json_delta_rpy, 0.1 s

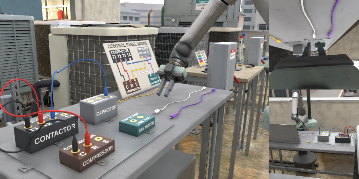R 530 -97 72, 42 57 -71, -81 59 0, 23. Base. Camera 641 851 328, 0 -97 -25, -100 0 1

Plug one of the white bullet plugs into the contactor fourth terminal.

{"arm": {"position": {"x": 2.0, "y": 3.0, "z": -4.9}}}
